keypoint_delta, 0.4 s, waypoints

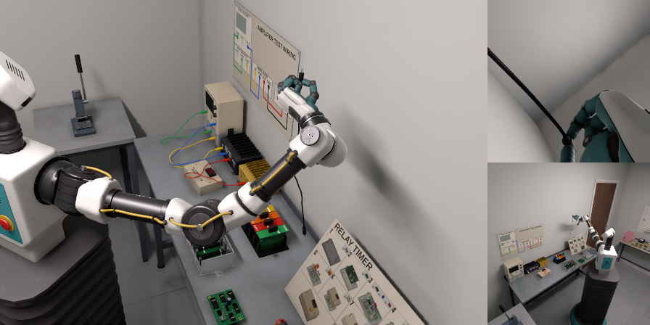R 156 496 1062, 27 -45 85, -95 0 30, 2, tips 17 35 106, 18 58 108, 6 45 63, -10 43 56, -22 41 51. Base. Camera 1207, 2 58 81, 100 -3 0

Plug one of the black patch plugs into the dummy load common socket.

R500500500496500502504500499t500506497i502493496m500500500r500500500l500500500
